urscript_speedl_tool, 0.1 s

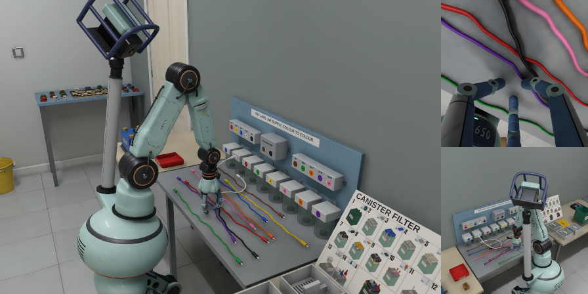R -47 853 1435, 0 100 0, 59 0 -81, 33, tips 0 -27 145, 19 11 145, -22 10 148. Base. Camera 871, 0 37 93, 100 0 0

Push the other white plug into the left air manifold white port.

speedl(in_tool([0.000, 0.000, 0.000, 0.00, 0.00, 0.00]), a=5)
rq_move(174)
set_thumb([0.000, 0.000, 0.000])
set_index([0.019, 0.012, 0.003])
set_middle([0.015, -0.005, -0.008])
set_base([0.000, 0.000, 0.00])
